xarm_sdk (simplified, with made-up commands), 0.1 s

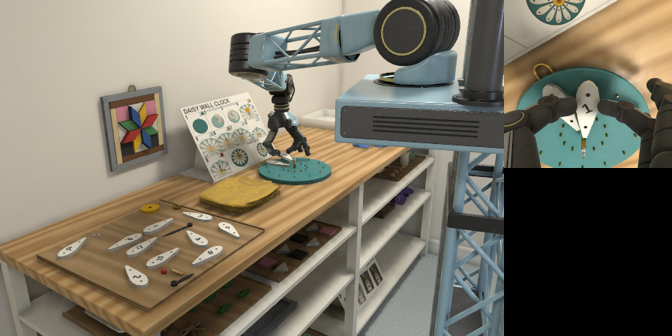R 564 -642 51, -3 -2 -100, -69 -72 3, 27, tips 0 -27 158, 30 95 176, 0 23 161, -30 95 176. Base. Camera 4 1023 583, 37 -87 -32, -93 -38 -3
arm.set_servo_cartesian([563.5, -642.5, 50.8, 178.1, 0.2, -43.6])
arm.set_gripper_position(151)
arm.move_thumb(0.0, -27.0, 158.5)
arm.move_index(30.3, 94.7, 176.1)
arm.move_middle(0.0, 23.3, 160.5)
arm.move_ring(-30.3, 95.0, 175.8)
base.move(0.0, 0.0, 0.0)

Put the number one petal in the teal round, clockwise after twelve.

arm.set_servo_cartesian([564.4, -641.4, 49.3, 178.1, -0.2, -43.6])
arm.set_gripper_position(68)
arm.move_thumb(0.0, -18.0, 154.4)
arm.move_index(30.3, 95.3, 176.2)
arm.move_middle(0.0, 9.3, 153.6)
arm.move_ring(-30.3, 94.9, 175.8)
